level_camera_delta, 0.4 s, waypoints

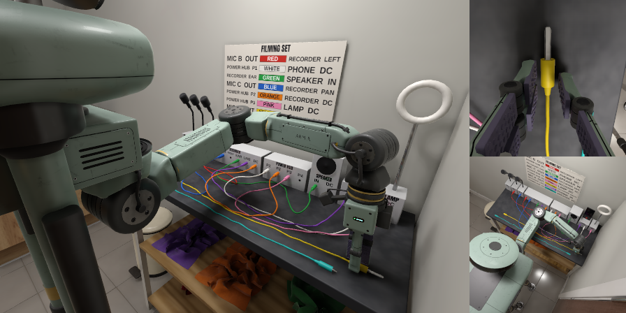R 273 378 374, 8 99 -7, -62 0 -78, 22. Base. Camera 1252, 1 37 93, 100 -3 0

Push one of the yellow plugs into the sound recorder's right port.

R501504500500500500478
